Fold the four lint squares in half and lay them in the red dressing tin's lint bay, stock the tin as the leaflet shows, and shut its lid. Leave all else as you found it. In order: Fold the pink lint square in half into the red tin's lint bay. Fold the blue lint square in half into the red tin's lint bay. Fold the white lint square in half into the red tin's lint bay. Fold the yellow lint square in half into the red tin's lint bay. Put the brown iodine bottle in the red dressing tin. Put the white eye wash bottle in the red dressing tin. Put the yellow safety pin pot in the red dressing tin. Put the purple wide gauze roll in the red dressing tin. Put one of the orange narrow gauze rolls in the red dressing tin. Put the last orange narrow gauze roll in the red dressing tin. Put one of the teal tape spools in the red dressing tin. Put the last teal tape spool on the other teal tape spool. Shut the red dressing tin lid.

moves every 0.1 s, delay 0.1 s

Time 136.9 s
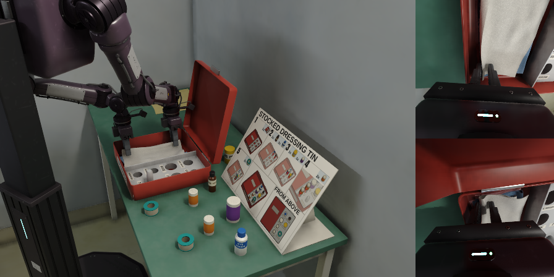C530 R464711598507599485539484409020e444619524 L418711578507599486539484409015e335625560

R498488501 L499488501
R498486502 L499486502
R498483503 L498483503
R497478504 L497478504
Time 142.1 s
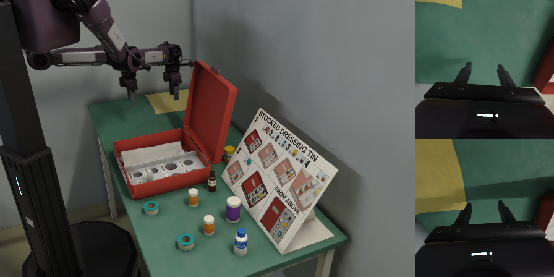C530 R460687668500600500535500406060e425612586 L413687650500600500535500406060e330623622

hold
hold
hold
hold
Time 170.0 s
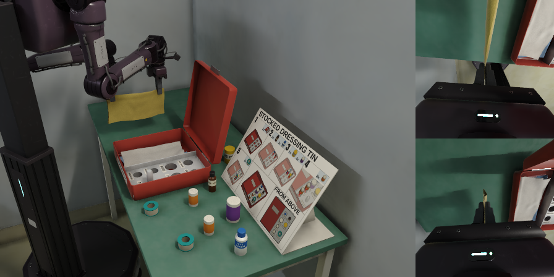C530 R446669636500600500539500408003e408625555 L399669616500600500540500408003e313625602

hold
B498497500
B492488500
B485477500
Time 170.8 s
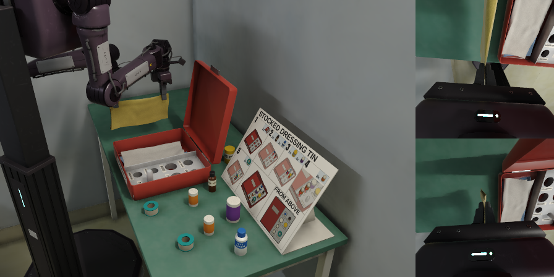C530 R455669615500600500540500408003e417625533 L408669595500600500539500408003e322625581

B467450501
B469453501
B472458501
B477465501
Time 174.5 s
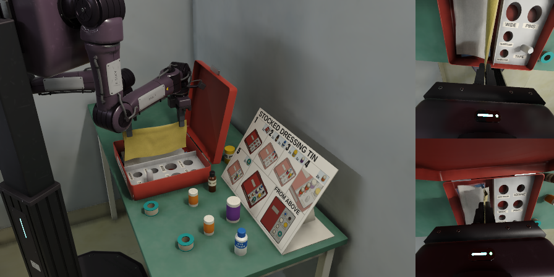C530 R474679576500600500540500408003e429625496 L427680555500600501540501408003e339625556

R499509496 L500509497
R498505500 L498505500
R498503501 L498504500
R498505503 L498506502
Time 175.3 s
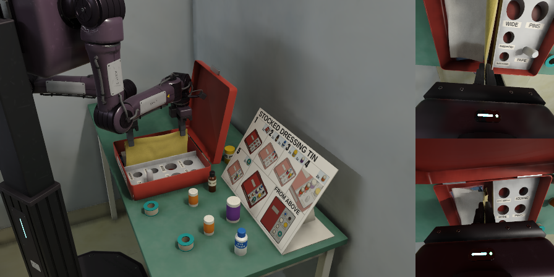C530 R473688577501600498539498408003e433625498 L426688557500600499540499408003e338625559

R493510513498500499500 L493510512497500499500
R493510512498500499500 L493512512498500499500
R493511512498500499500 L493512512498500499500
R494512512498500499500 L494512513498500498500
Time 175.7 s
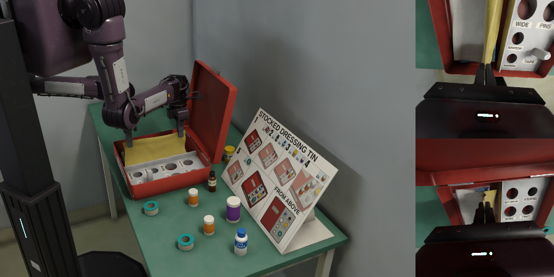C530 R471693583502600495539495408003e437625503 L424693563502600495540495408003e336625559

R494512512498500499500 L494512512498500498500
R493512512498500499500 L493512513498500499500
R493512512498500499500 L493513512498500499500
R494512512498500499500 L494513512498500499500
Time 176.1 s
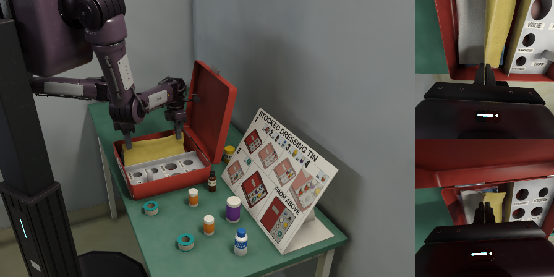C530 R468699589503600491539490408003e440624510 L421698568504600492539491409003e334625560

R494513512498500499500 L493513513498500499500
R493513512498500499500 L493513513498500499500
R494513512499500499500 L494514512498500499500
R495511511499500499500 L495512510498500499500
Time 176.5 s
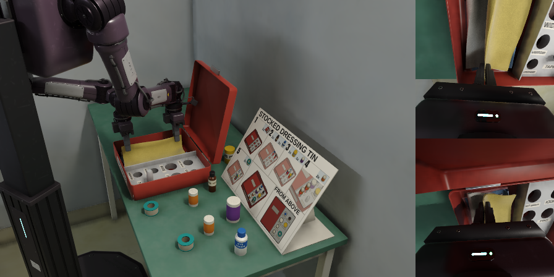C530 R466705594505599488539487409003e442622518 L419705574505599488539487409003e334625562

R495509509499499499500 L495510508498500499500
R496507506499499499500 L496507506
R497505503 L497505504
hold
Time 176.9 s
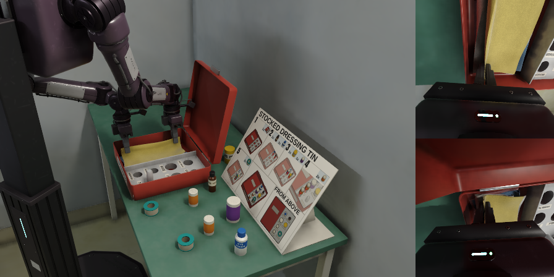C530 R464709598506599486540484409003e443620524 L417709578506599486539485409003e335625563

L499500500
hold
hold
R500499499500500500513 L500500499500500500513
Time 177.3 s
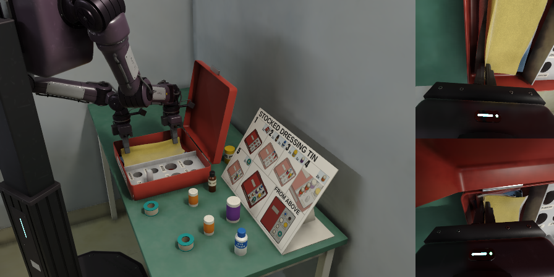C530 R464709598506599486540485409003e442620524 L417709578506599486539485409003e335625563

hold
hold
hold
R499498499 L499498499
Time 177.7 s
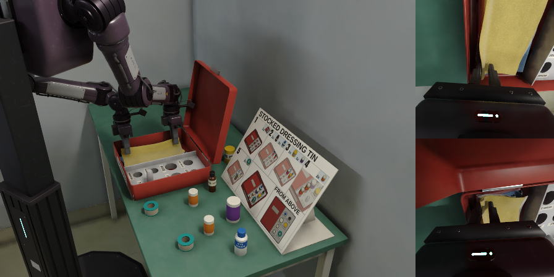C530 R464709598506599486540485409016e442620524 L417710578506599486539485409016e335625563

R499496499 L499496499
R499493500 L499493500
R499490501 L499490501
R498487501 L499487501
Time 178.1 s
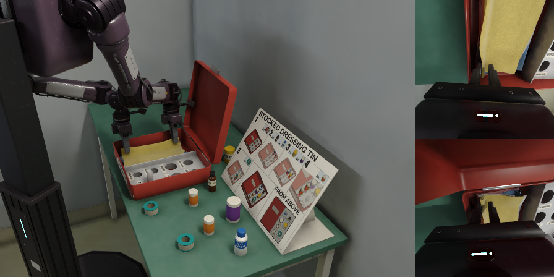C530 R464707599506599486540485409016e442620523 L417707579506599486539485409016e334625562

R498484502 L498485501
R498480503 L498480503
R497477504 L498477504
R497477502502500501500 L497477501502500501500
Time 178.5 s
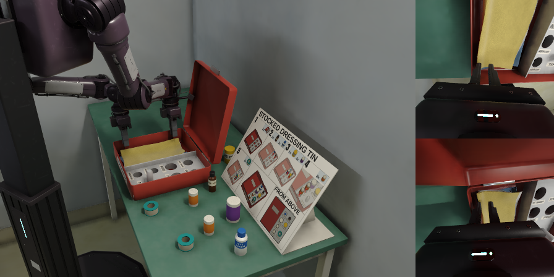C530 R463698601506599486540485409016e442621522 L416698580506599486539485409016e335625557

R498478498504500502540 L497478499504500502540
R498479496505500502540 L498479497505500502540
R498479496506501502540 L499479496506500503540
R498479497506501503540 L498479496506500503540
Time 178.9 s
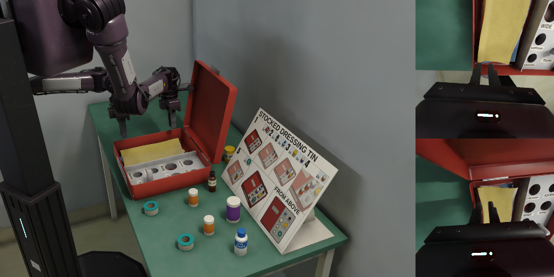C530 R462689600503600494539493408028e439623515 L415689579503600493539493408016e333625554

R499479497505500503532 L498480497505500502540
R499484498503500501500 L498485498504500502529
R498491498502500500500 L499490498
R499496498 L500495499501500501500
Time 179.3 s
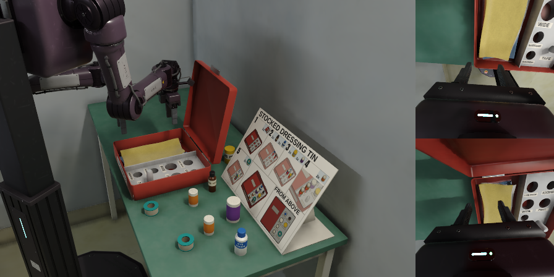C530 R462682599501600500539499408060e436624512 L415682579500600499540499408060e333625553

R500498499
hold
hold
B499499499
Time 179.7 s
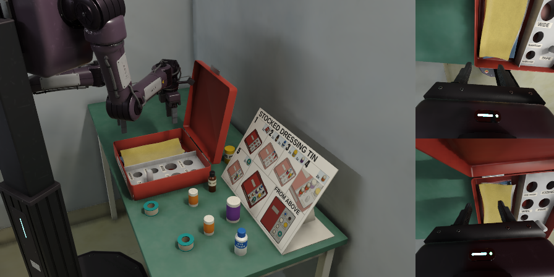C530 R462682599501600500539500408060e436624512 L415682579500600500540500408060e333625553

B495494496
B486484489
L500499497 B476473482
R502498493501500501500 L501498493501500500500 B468464477
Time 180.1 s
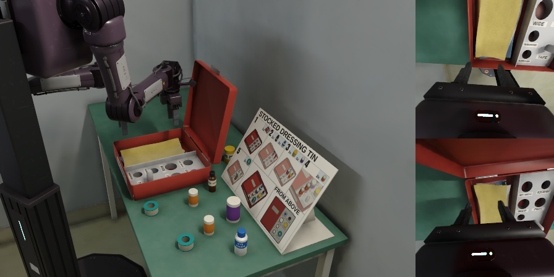C530 R466682589501600499536499407060e438624501 L419682570500600499537499407060e336625546

R502498493 L502498493 B464459474
B463458472
B465462474
L498501504 B471469479
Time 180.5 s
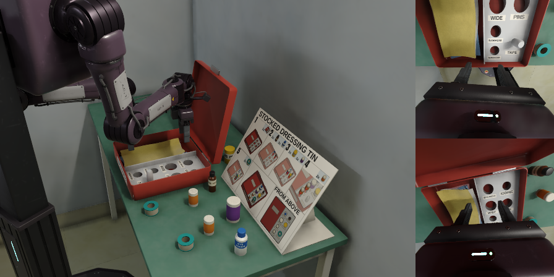C530 R480681555500600500529500404060e443624473 L431681540500600500529500404060e345625526

B480478485
B490489492
hold
hold
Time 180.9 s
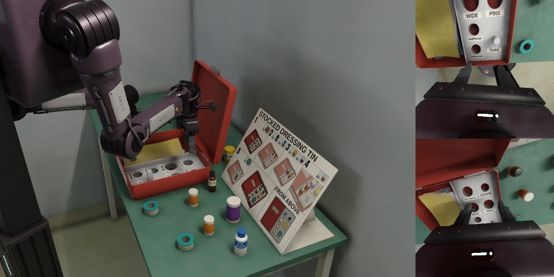C530 R482681545500600500526500403060e444624463 L433682531500600500526500403060e348625518

hold
hold
hold
hold
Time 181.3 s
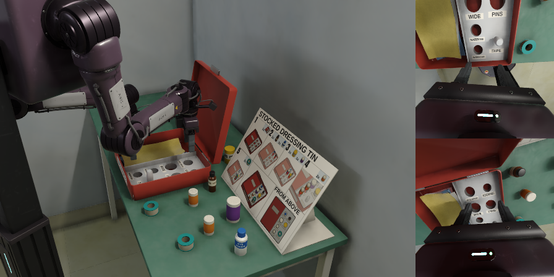C530 R482682546500600500526500403060e444624463 L433682532500600500526500403060e348625519

hold
hold
hold
R500499499500500500490 L499499501500500500470
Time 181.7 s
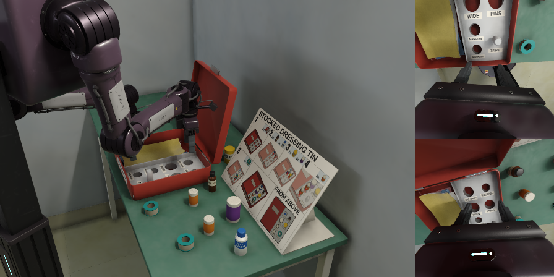C530 R482682545500600500526500403060e444624463 L433682532500600500526500403060e348625519

R503499495500499500500 L496497505501500498500
R506500490 L492495510502499495500
R511500486500498500500 L487493518503498493500
R515500483500497500500 L484491524503498491500
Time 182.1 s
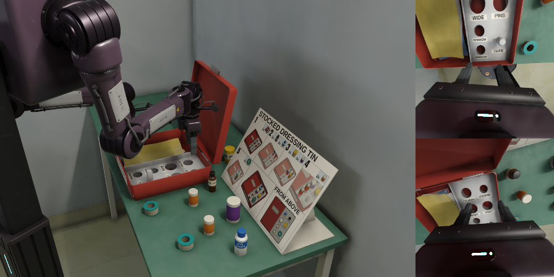C530 R486682542500600500528500404050e443624461 L430680537506600503528501404042e342625521

R516500482500496500500 L484490527503499490500
R516501482500496499500 L484490527504499490500
R517501482500497499500 L484490526504498490500
R517503482500497500500 L484490527503498490500
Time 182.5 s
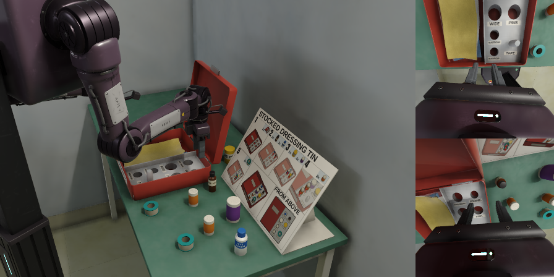C530 R493682534500600500533500406050e443625458 L423675549522597508530501405030e327621526

R516508484500497500500 L484490527503498490500
R515512486500497500500 L484489526504498490500e466482519
R514512488500497500500 L484489526504498490500e466479518
R511510491500497500500 L484489527504498490500e469479511
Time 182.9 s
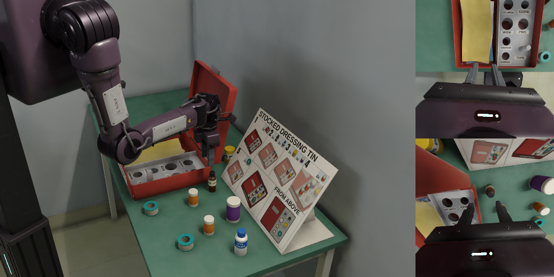C530 R500687528500600500538500407050e444624457 L416671562536592514533501406030e313613532

R508508493 L484489527504498490500
R506506494500499500500 L484488526504498489500
L484488526504498489500
L484489526504498490500
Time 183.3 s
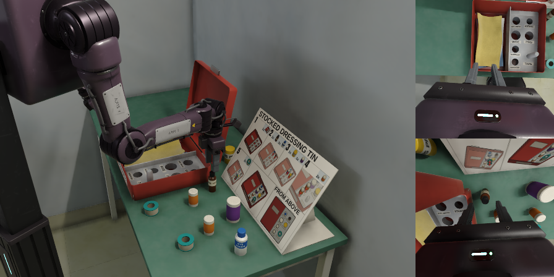C530 R503690526500600500540500408050e445624457 L409666574550584520536501407030e300604533

L484489526504498490500
L484489526504498491500
L485490523503499492500
L488491519503499492500
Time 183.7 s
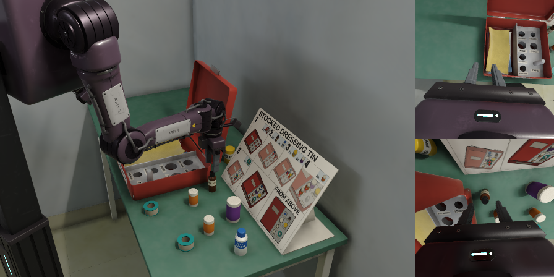C530 R503690526500600500540500408050e445624457 L402661586561575525538500408030e293596532

L491493514502498494500
L494495509502499496500
L497497503
L499498500
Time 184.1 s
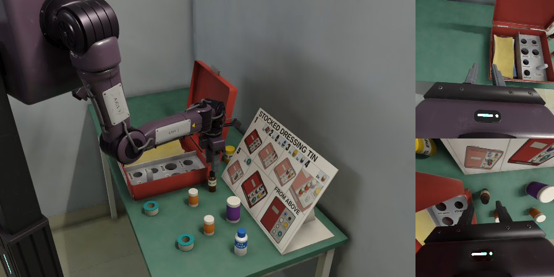C530 R503690526500600500540500408050e445624457 L399659591565570528539500408030e292594530

L500499499
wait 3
R501500498 L501499498
hold
L501499498
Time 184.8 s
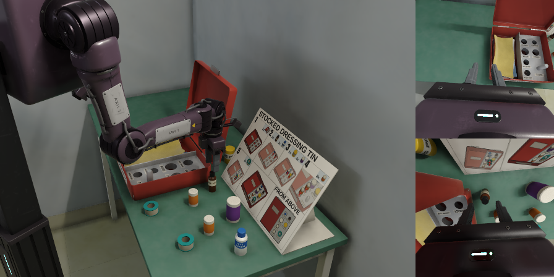C530 R503690526500600500540500408050e445624457 L400659590565571528539500408030e292594530

hold
hold
hold
R500504499
R500510499
